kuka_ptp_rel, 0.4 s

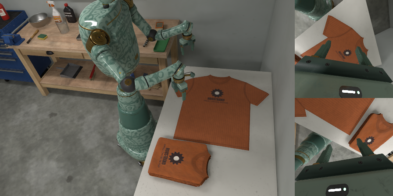R joints 53 35 -56 82 98 -117 32, 495 -246 356, 0 0 -100, 69 -73 0, 78. L joints 26 5 -5 90 73 -155 28, 455 242 324, 0 0 -100, 69 73 0, 78. Torso joints 622. Base. Camera 765 -1321 1486, -29 64 -71, 95 28 -14

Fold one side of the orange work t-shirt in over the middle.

R: PTP_REL {A1 2.09, A2 -0.42, A3 2.21, A4 -6.05, A5 0.97, A6 -1.27, A7 -21.19}
R: GRIP(68.0)
L: PTP_REL {A1 7.67, A2 3.98, A3 -2.33, A4 -7.65, A5 3.58, A6 1.81, A7 -16.49}
L: GRIP(68.1)
